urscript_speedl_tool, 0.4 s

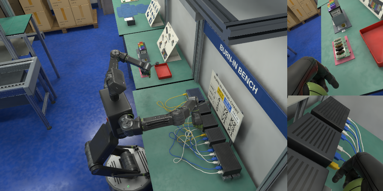R 317 1405 1035, 10 100 -1, 12 -2 -99, 16, tips 15 24 124, 15 67 125, 7 43 68, -10 41 61, -21 39 56. L -60 1328 1598, 16 99 7, 37 0 -93, 9, tips 15 -30 124, 15 -64 125, 6 -43 74, -10 -41 66, -21 -39 60. Base. Camera 1498, -6 70 71, 100 8 0

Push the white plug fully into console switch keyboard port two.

speedl(in_tool([-0.045, 0.161, -0.075, 0.03, 0.11, -0.03]), a=5) # right
rq_move(218) # right
set_thumb([-0.001, 0.007, 0.000]) # right
set_index([0.000, 0.000, 0.000]) # right
set_middle([-0.002, 0.000, 0.011]) # right
set_ring([0.000, 0.000, 0.008]) # right
set_little([-0.001, -0.001, 0.003]) # right
speedl(in_tool([-0.001, -0.001, 0.000, 0.00, 0.00, 0.00]), a=5) # left
rq_move(232) # left
set_thumb([0.000, 0.000, 0.000]) # left
set_index([0.000, 0.000, 0.000]) # left
set_middle([0.000, 0.000, 0.000]) # left
set_ring([0.000, 0.000, 0.000]) # left
set_little([0.000, 0.000, 0.000]) # left
set_base([0.000, 0.000, 0.000])
